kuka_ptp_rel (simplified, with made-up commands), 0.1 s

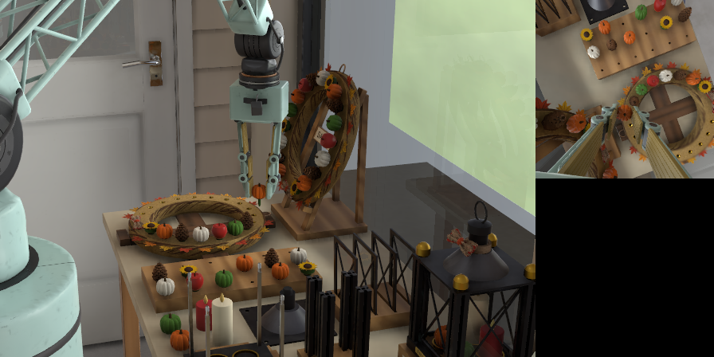R joints 43 59 81 -1 41 -12, 696 -624 138, -2 0 -100, 50 87 -1, 34. Torso joints 283. Base. Camera -1123 -53 858, 89 -29 -35, -31 -95 1

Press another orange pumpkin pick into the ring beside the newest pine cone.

PTP_REL {A1 -0.32, A2 0.53, A3 -0.56, A4 0.24, A5 -0.13, A6 -0.48}
GRIP(0.0)
